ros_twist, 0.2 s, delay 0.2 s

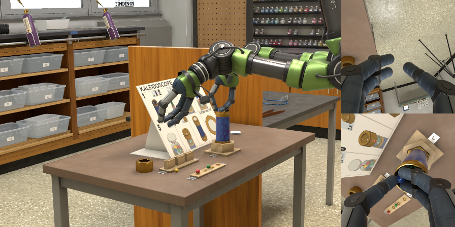R 591 -86 173, 20 21 -96, -66 -70 -29, 1, tips 0 -9 145, 12 9 147, -12 9 146. L 409 423 238, 47 29 -84, -2 95 31, 14, tips 0 17 145, 12 -14 147, -12 -15 147. Base. Camera -581 1553 540, 64 -74 -19, -76 -65 -2

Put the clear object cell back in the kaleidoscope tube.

right_twist: {linear: {x: -0.004, y: 0.001, z: 0.007}, angular: {x: 0.00, y: 0.00, z: 0.00}}
right_gripper: {position: 0.000}
right_thumb: {thumb_x: 0.000, thumb_y: 0.000, thumb_z: 0.000}
right_index: {index_x: 0.000, index_y: 0.000, index_z: 0.000}
right_middle: {middle_x: 0.000, middle_y: 0.000, middle_z: 0.000}
left_twist: {linear: {x: 0.000, y: 0.000, z: 0.000}, angular: {x: 0.00, y: 0.00, z: 0.00}}
left_gripper: {position: 0.014}
left_thumb: {thumb_x: 0.000, thumb_y: 0.000, thumb_z: 0.000}
left_index: {index_x: 0.000, index_y: 0.000, index_z: 0.000}
left_middle: {middle_x: 0.000, middle_y: 0.000, middle_z: 0.000}
cmd_vel: {linear: {x: 0.000, y: 0.000}, angular: {z: 0.00}}
